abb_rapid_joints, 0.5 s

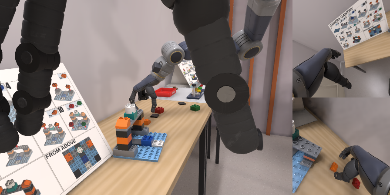R joints 81 44 -104 97 18 -55 42, 479 -290 65, 0 0 -100, 99 -16 0, 55, tips 15 11 124, 23 81 125, 6 82 125, -10 41 66, -21 40 59. L joints 37 14 -1 135 24 -115 -20, 349 310 260, 0 0 -100, -100 0 0, 96, tips 15 12 123, 21 -106 124, 4 -106 125, -13 -107 122, -28 -104 102. Torso joints 696. Base. Camera 313 394 296, 21 -94 -26, -98 -21 -5
T_ROB_R: MoveAbsJ [80.7,43.8,-104.5,96.8,18.2,-55.4,42.2], vmax, fine, tool0;
T_ROB_R: g_MoveTo 55.2;
T_ROB_R: Set_thumb [15.0,11.4,124.0];
T_ROB_R: Set_index [23.3,81.3,125.3];
T_ROB_R: Set_middle [6.1,81.9,124.9];
T_ROB_R: Set_ring [-10.2,40.6,65.6];
T_ROB_R: Set_little [-21.2,39.5,59.0];
T_ROB_L: MoveAbsJ [37.5,13.9,-0.7,134.6,23.7,-115.4,-20.1], vmax, fine, tool0;
T_ROB_L: g_MoveTo 96.0;
T_ROB_L: Set_thumb [15.0,12.0,123.1];
T_ROB_L: Set_index [21.1,-105.7,124.2];
T_ROB_L: Set_middle [4.0,-106.2,125.3];
T_ROB_L: Set_ring [-12.6,-106.9,121.5];
T_ROB_L: Set_little [-28.2,-104.4,102.2];
Set_torso [696.4];
Set_base [0.0,0.0,0.0];

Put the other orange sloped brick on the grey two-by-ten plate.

T_ROB_R: MoveAbsJ [81.2,42.9,-105.2,94.8,17.3,-53.4,42.1], vmax, fine, tool0;
T_ROB_R: Set_thumb [15.0,11.5,124.0];
T_ROB_R: Set_index [23.3,81.5,125.3];
T_ROB_R: Set_middle [6.1,81.2,125.6];
T_ROB_R: Set_ring [-10.2,40.6,65.5];
T_ROB_R: Set_little [-20.8,39.6,59.2];
Set_base [0.0,-0.1,0.0];
